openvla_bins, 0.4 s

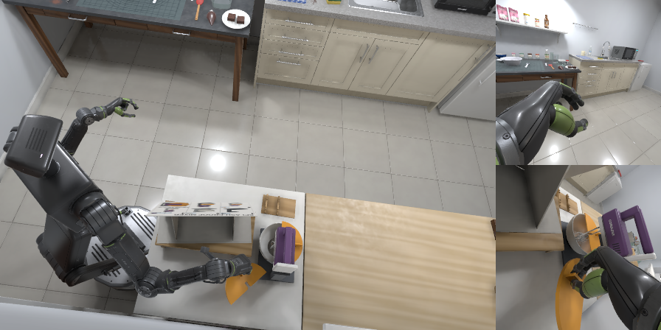R -32 431 1277, 4 67 74, 75 -51 42, 3, tips 15 36 124, 24 53 125, 6 55 125, -10 43 56, -22 42 51. L -568 -268 1566, 72 28 64, -21 96 -18, 26, tips 15 -26 124, 24 -67 125, 7 -67 126, -10 -40 66, -21 -39 60. Base. Camera 2295, 8 -45 -89

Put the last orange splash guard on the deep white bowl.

135 106 118 161 108 86 0 128 128 128 128 128 128 128 128 128 128 128 128 128 128 128 128 128 128 128 128 128 71 128 128 128 128 128 128 128 128 128 128 128 128 128 128 128 128 128 128
